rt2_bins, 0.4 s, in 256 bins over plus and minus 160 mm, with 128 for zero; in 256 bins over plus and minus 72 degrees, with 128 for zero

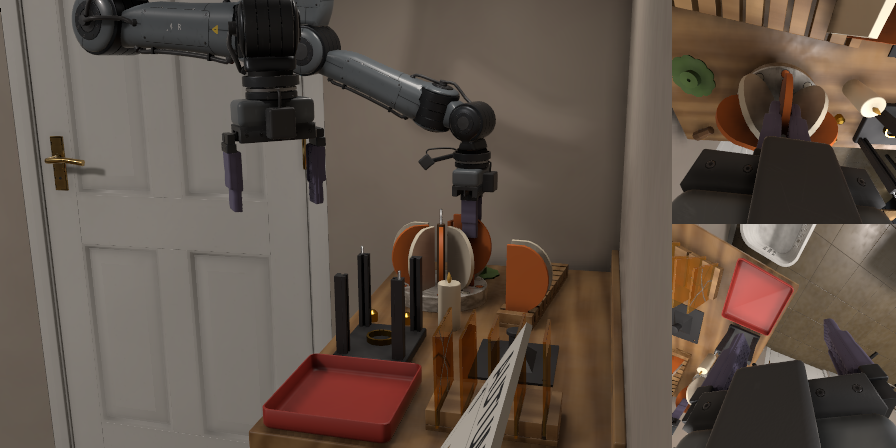R 160 -350 1120, 0 0 -100, -78 -62 0, 94. L 318 221 946, 0 0 -100, -13 -99 0, 12. Base. Camera 542 -1247 1310, -31 92 -23, 95 31 -3

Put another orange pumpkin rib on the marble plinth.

0 128 128 128 128 128 128 0 128 128 120 128 128 128 255 128 128 128
